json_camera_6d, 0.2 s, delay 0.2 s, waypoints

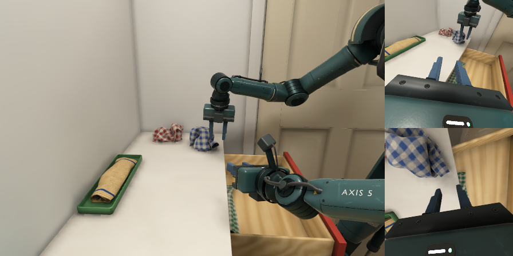R 96 29 985, -1 88 47, 99 7 -11, 36. L 113 97 637, -33 -9 94, 94 3 33, 32. Base. Camera 1208, 0 -95 -32
{"right": {"position": [0.096, 0.029, 0.985], "rotation": [0.127, -0.468, 0.875, 0.992, 0.073, -0.105], "gripper": 0.036}, "left": {"position": [0.113, 0.097, 0.637], "rotation": [0.055, -0.995, -0.081, 0.944, 0.026, 0.330], "gripper": 0.032}, "base": [0.000, 0.000, 0.000]}

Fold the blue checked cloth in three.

{"right": {"position": [0.088, 0.023, 1.003], "rotation": [0.122, -0.510, 0.851, 0.992, 0.027, -0.125], "gripper": 0.036}, "left": {"position": [0.107, 0.091, 0.634], "rotation": [-0.025, -0.969, -0.244, 0.972, -0.081, 0.222], "gripper": 0.032}, "base": [0.000, 0.000, 0.000]}
